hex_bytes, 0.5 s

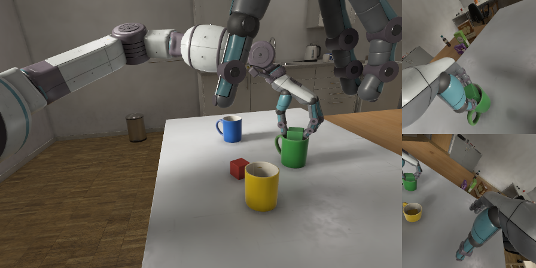R 92 43 243, 0 100 0, 100 0 9, 119, tips 21 -14 152, 30 130 154, 6 130 155. L 278 255 677, 0 100 -1, -89 1 45, 42, tips 21 -24 153, 30 -86 155, 6 -87 154. Camera 373, -2 35 94, 100 7 0

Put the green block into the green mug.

80080080080080080000080080080080080080080080080081082371880080080089C7FF85E8028017898027FF79A802
